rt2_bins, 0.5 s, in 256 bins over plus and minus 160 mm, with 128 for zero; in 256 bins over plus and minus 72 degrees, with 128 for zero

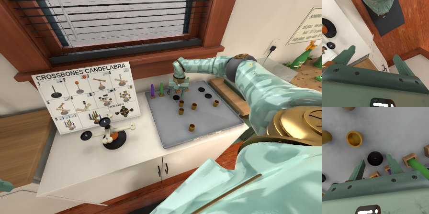R 554 -472 29, 1 0 -100, 63 78 1, 62. L 352 240 262, 0 0 -100, -45 89 0, 110. Base. Head -37 48. Camera 154 -47 552, 54 -40 -74, -60 -80 0

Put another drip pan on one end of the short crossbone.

0 128 127 122 128 128 128 111 128 128 128 128 128 128 0 128 128 128 128 128
